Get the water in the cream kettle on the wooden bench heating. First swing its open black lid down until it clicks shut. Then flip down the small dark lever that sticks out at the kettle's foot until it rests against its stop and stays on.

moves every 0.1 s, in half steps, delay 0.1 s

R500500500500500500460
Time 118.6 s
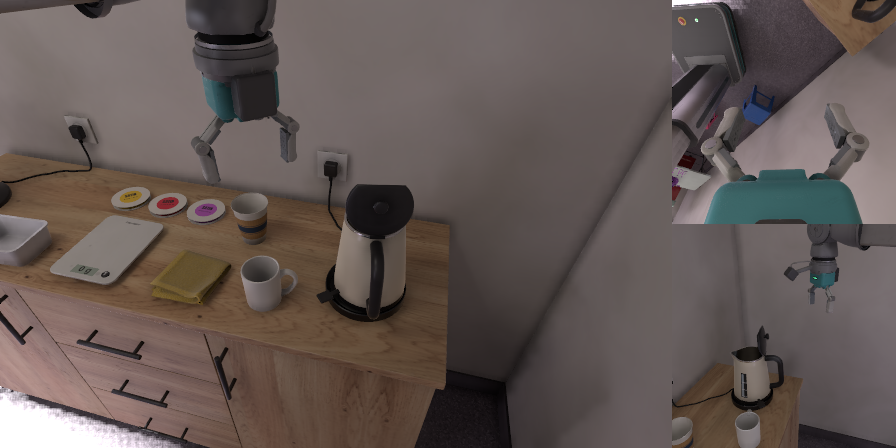C540 R481553334500600500586500551070e463504315

R502500504502504496460
R508500508506510492460
R513498515511518489460
R519496521513524485460
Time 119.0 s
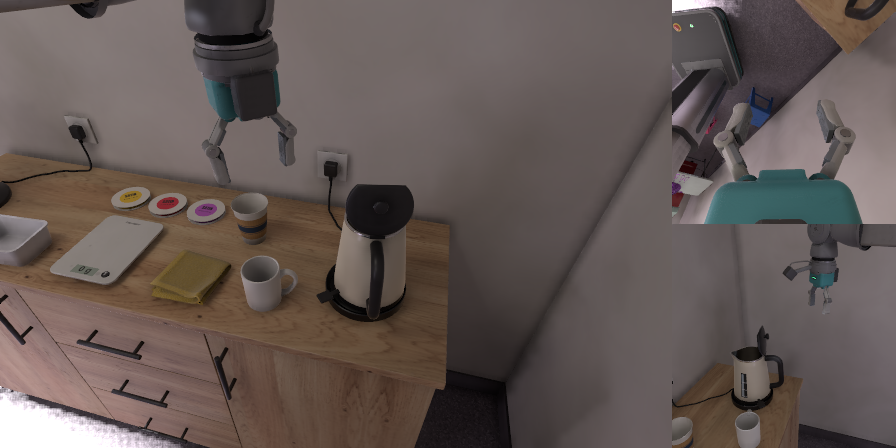C540 R483553336507600505591492541044e462504315

R521496523515526483460
R521494523517528485460
R521492523519528485500
R521490525519528485500
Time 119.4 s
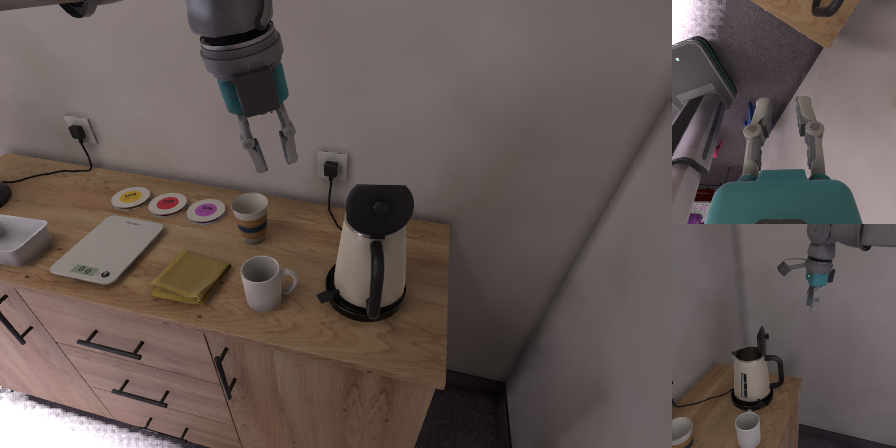C540 R488552341521597515595477520007e461504315

R521490525519528489500
R523490525518528491500
R525490525518528491500
R525488527520530491500
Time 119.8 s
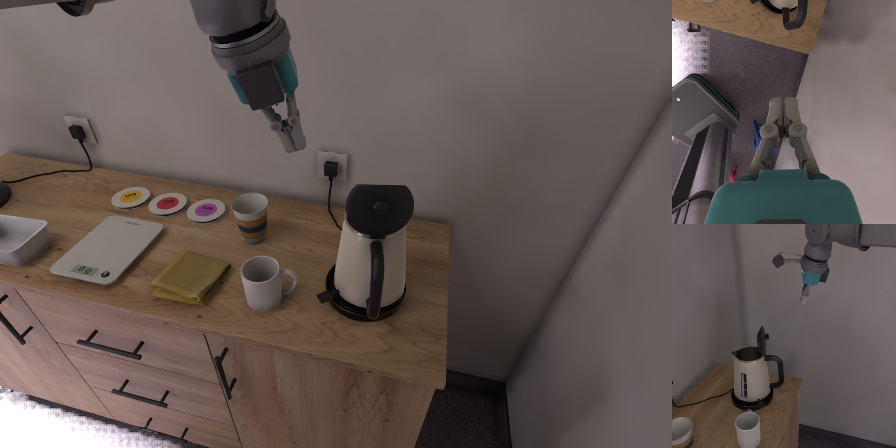C540 R492550346530593522595470499000e460504317

R523488527520530493500
R525488527520528495500
R525490527520528497500
R525490529520528499500
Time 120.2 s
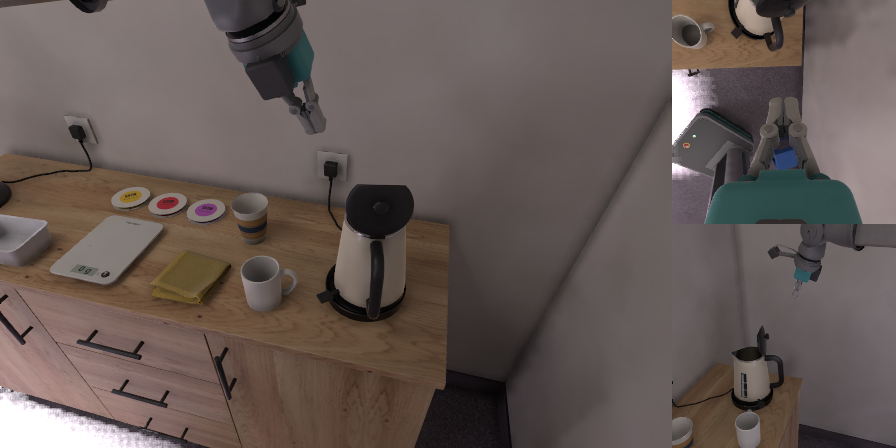C540 R497547352539588528591468473000e462504320

R525490529522530501500
R527490529522530501500
R527490529520528503500
R527492529520528505500
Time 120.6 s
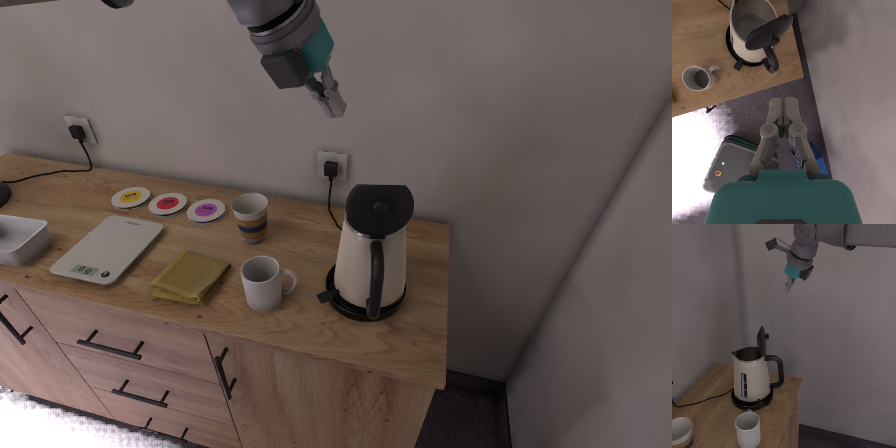C540 R504545359545583532582477447000e465504324

R527494529520528507500
R527494529520528507500
R526494531520530509500
R526496531520530509500
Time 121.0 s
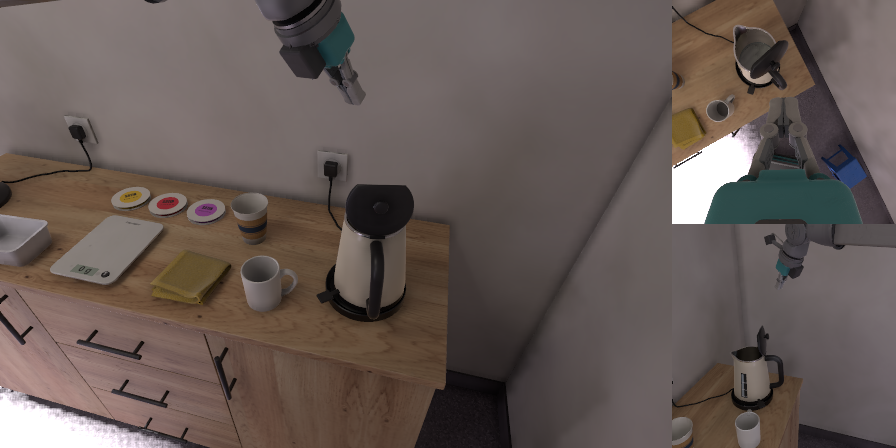C540 R509544365547581534570489430000e469504329

R525498527516524509500
R519500521512520509500
R511500513508512506500
R504498504504504502500
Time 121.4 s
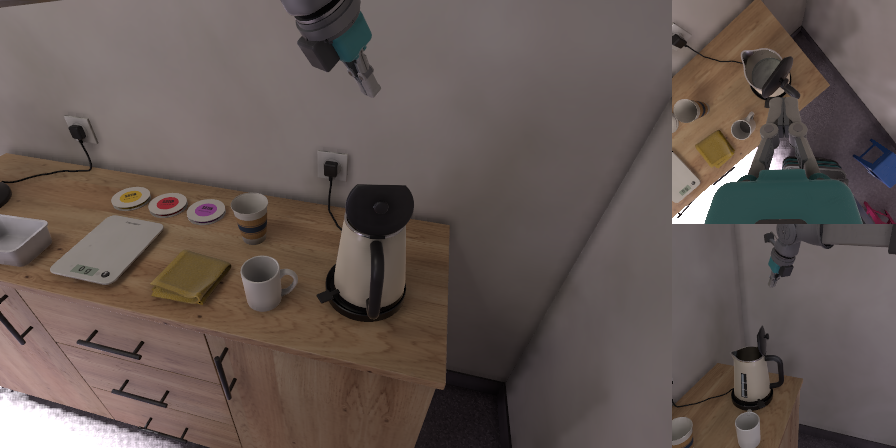C540 R513544370547581535559500420000e473504334

hold
hold
R500500500
R500504500
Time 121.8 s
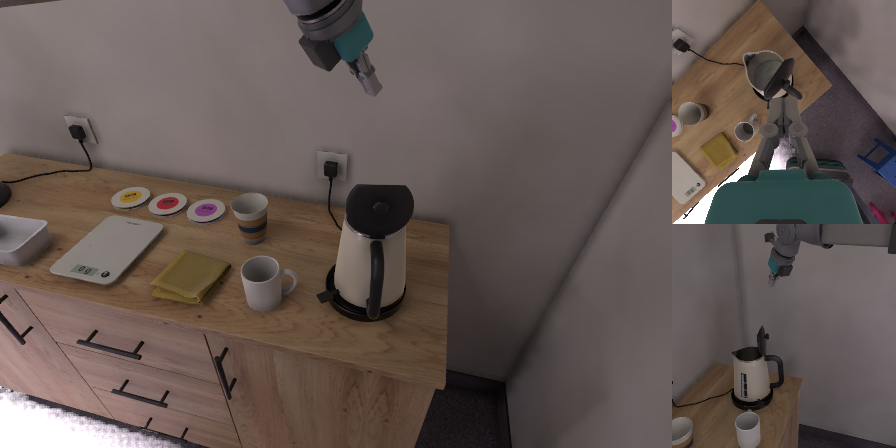C540 R513544370547581535559500419000e473504334

R500510500e500510502
R500520500e500520502
R500532500e500532502
R500542500e500540502
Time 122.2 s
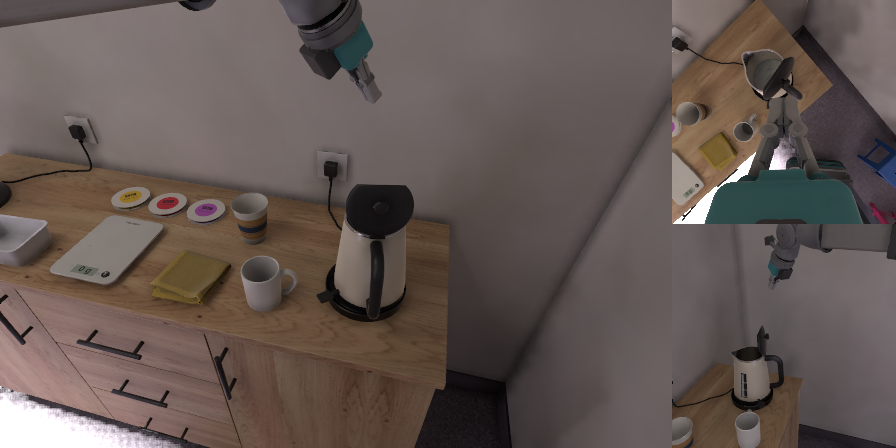C540 R513549370547581535559500419000e473508334

R500550500e502544504
R500558500e506544506
R500556500e504544504
R500556500e502544504
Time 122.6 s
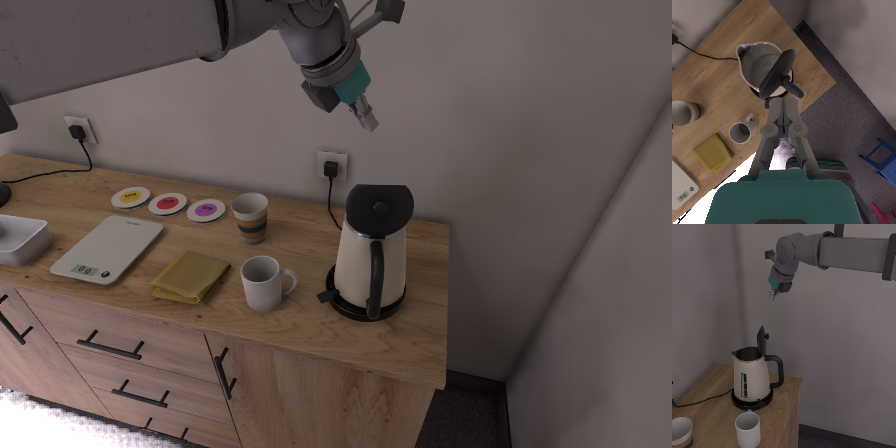C540 R513559370546582534559500420000e474519334

R500552500e500544502
R500552500e500544502
R500552500e500544502
R500554500e502544502
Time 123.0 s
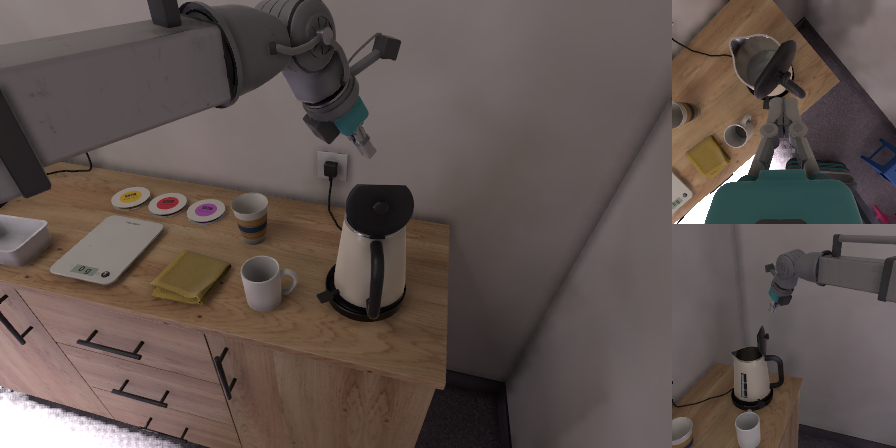C540 R513569370546582534559500419000e474529334

R500554500e502544502
R500552500e500544502
R500554500e500544502
R500552500e500544502
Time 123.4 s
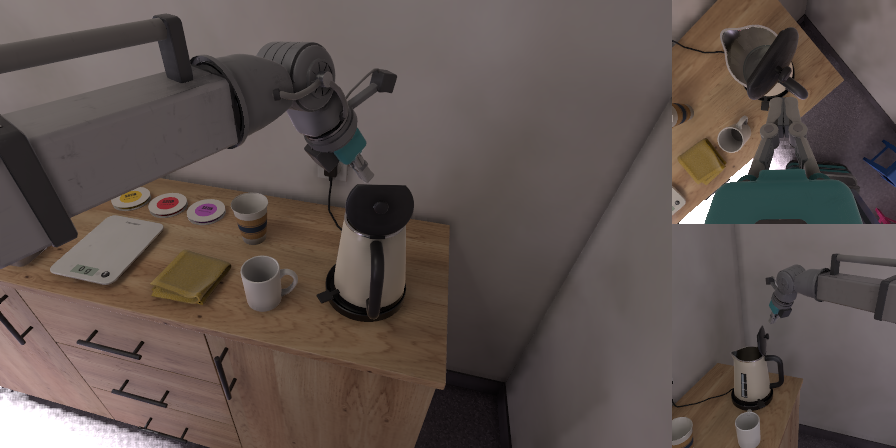C540 R513580369546582534559500419000e474538334

R500552500e500544502
R500552500e500544502
R500552500e500544502
R500554500e500544502
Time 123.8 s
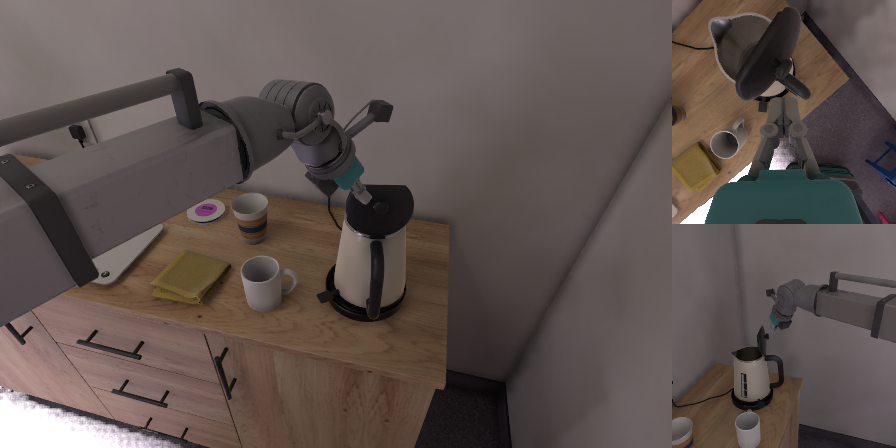C540 R513589370546582534559500419000e474549334

R500550500e500544502
R500542500e496544500
R500530500e496534498
R500516500e498518500
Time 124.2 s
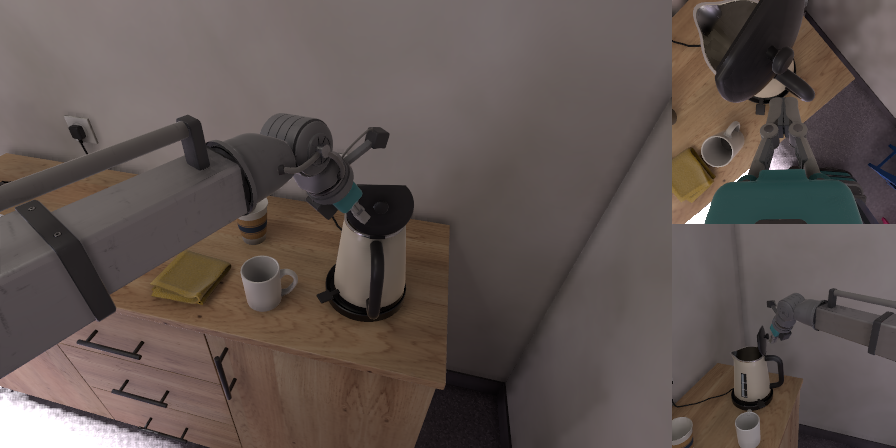C540 R513597370547581535559500419000e473558334

R500504500
hold
hold
hold
R503500518
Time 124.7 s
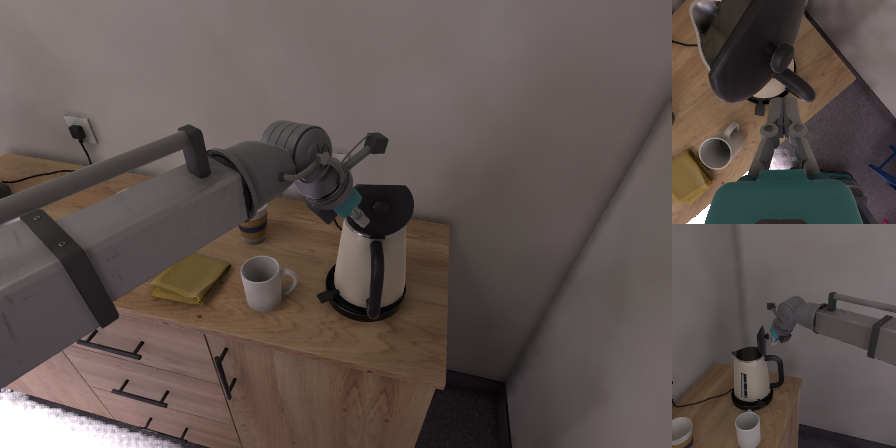C540 R513598370547581535559500420000e473558334

R506500536
R508502544
R506500540
R504500538
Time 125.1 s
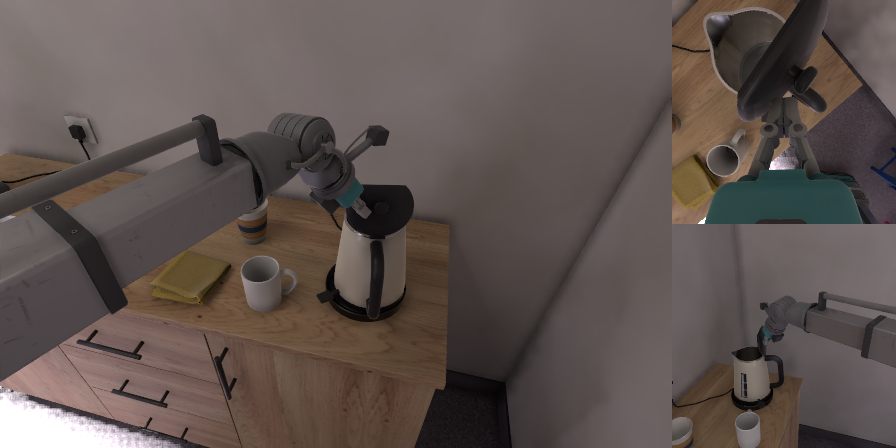C540 R515598378547581535559500420000e475558342

R502500538
R500504544496500504500
R499508552494500508500
R503514558491500512500
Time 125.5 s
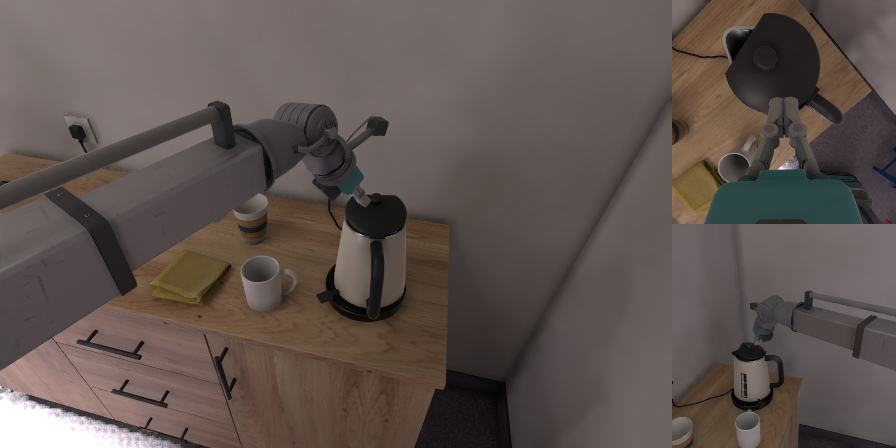C540 R515599389544584532559500419000e477558352

R503516558489500515500
R502516548489500515500
R500512536491500514500
R499506520494500508500
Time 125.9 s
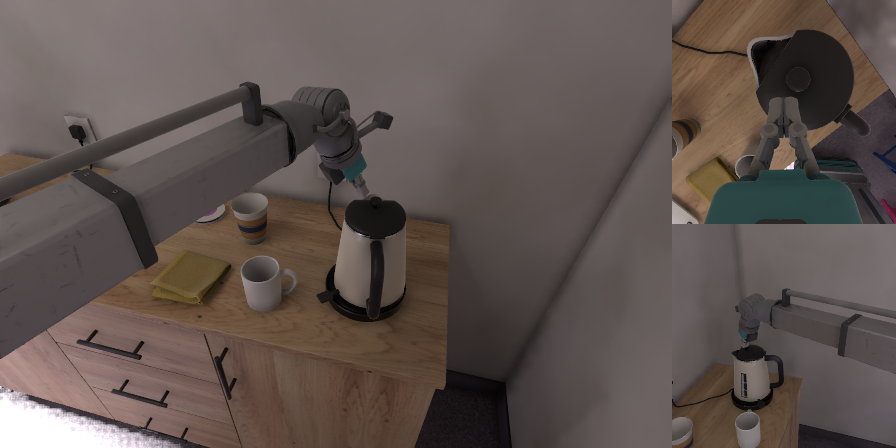C540 R516602398536590526559500419000e482558365

hold
hold
hold
R502500500
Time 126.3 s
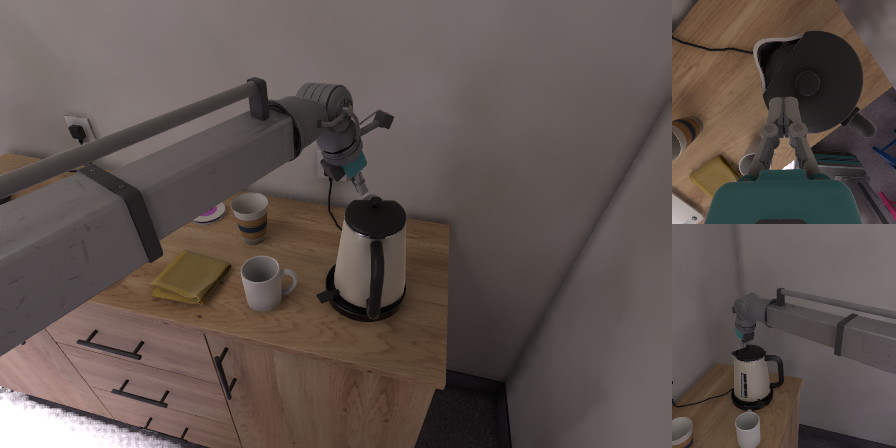C540 R515602399535590525559500419000e483558367

R500510500e502510500
R500526500e500526498
R500540500e500540500
R500544500e500544500
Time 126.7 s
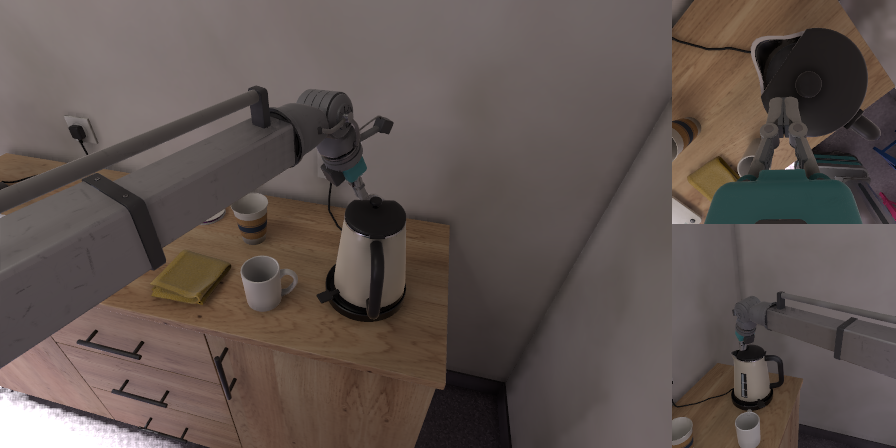C540 R515607399535590525559500419000e483563367

R500534500e500536498
R500518500e500518500
R502502502500500500500
R502502502
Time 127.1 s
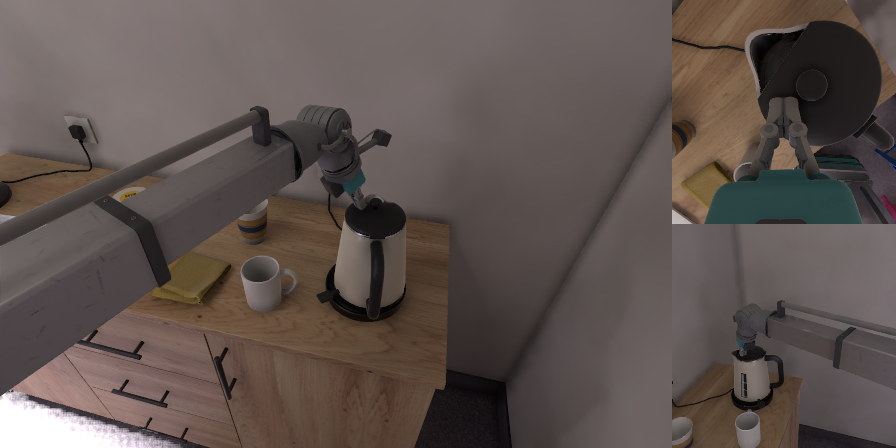C540 R515611399535590526559500420000e483567367

hold
hold
hold
hold
R498492498506500492500
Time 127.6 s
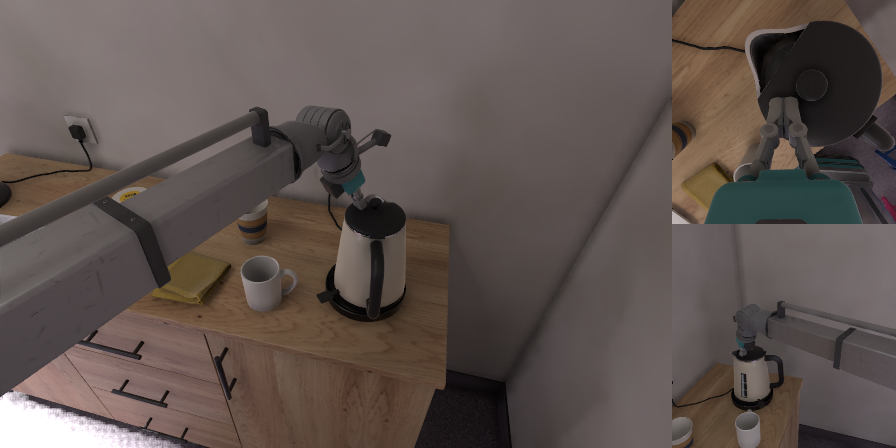C540 R515611399536590526559500420000e482567367

R492482492513498483500
R474480469513496483500
R455484448511494487500
R447490439506492492500
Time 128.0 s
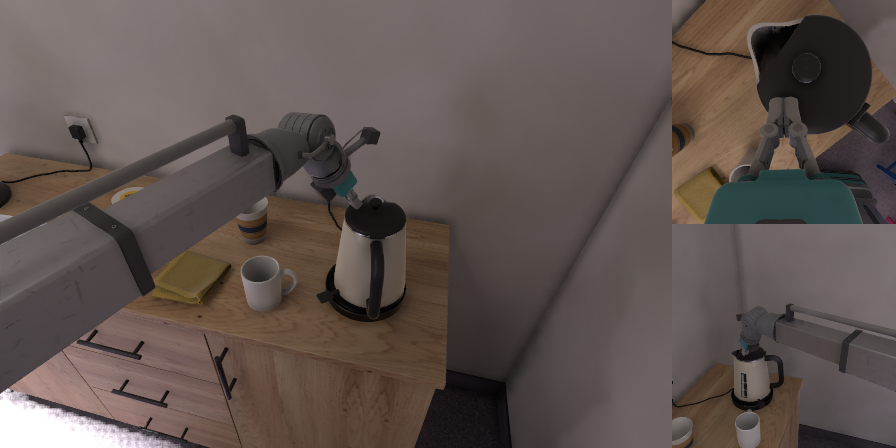C540 R510608393544583534561500421000e473567356

R447496439502492498500
R454500450500494500500
R466500462500496500500
R483500481
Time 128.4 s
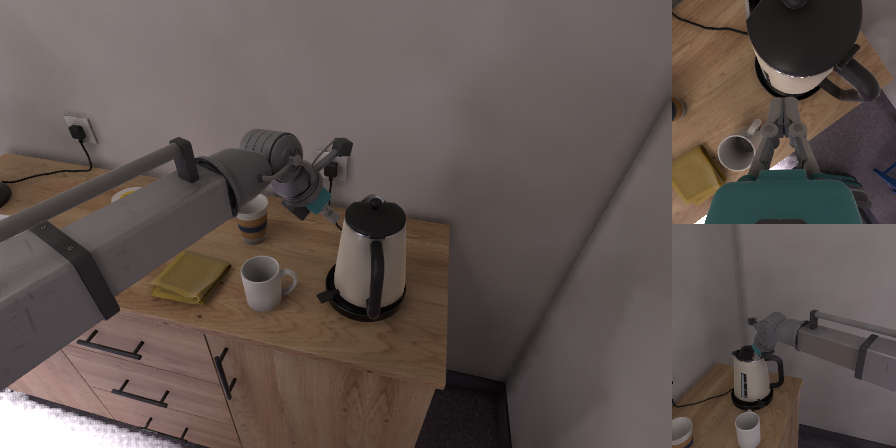C540 R500607381544582537565500424000e464567344

R496500494500498500500
hold
hold
hold
R500506500e500506500
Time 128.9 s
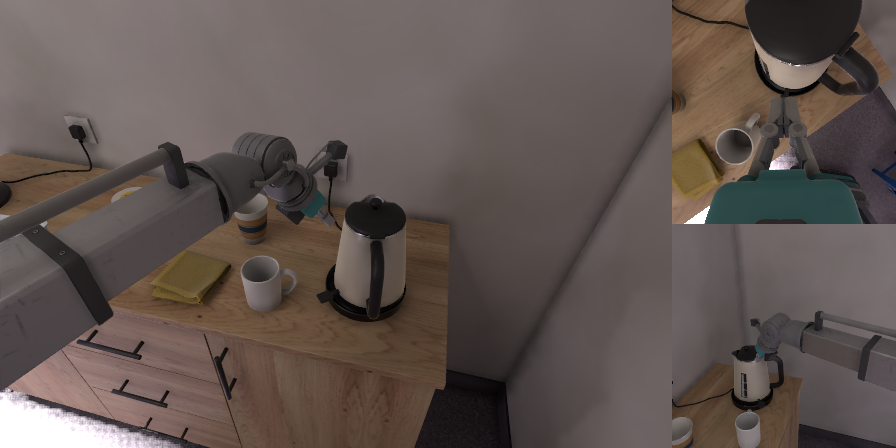C540 R500607381543582538566500425000e463567343

R500518500e500518500
R500530500e500530500
R500540500e500538500
R500548500e502544502
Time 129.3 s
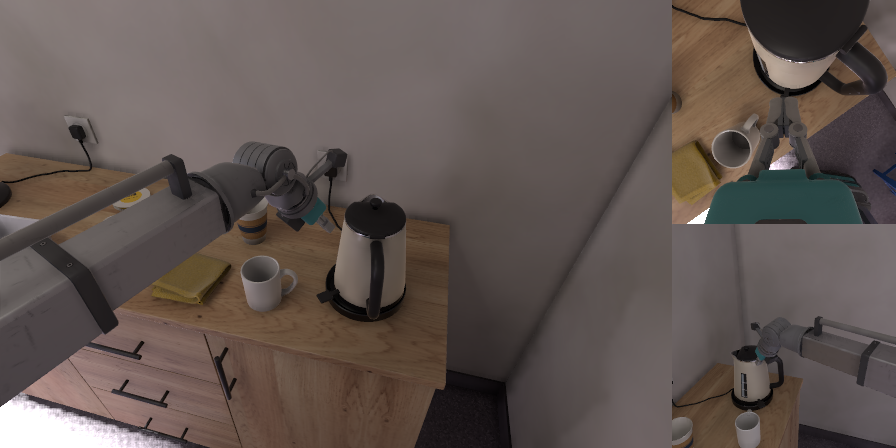C540 R500613381543582538566500425000e463573343

R500556500e504544504
R500556500e504544504
R500556500e502544502
R498552500e500544500
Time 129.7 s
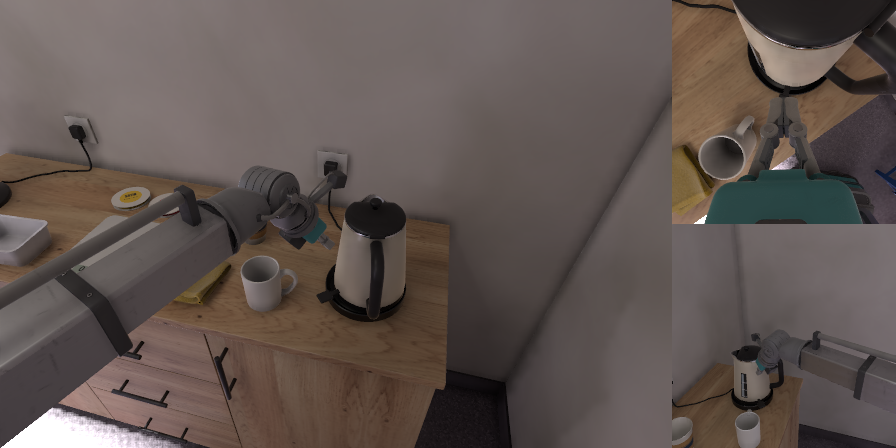C540 R500625381542583537566500425000e464583343

R500554500e502544500
R500552500e502544500
R500556500e502544502
R500554500e500544500
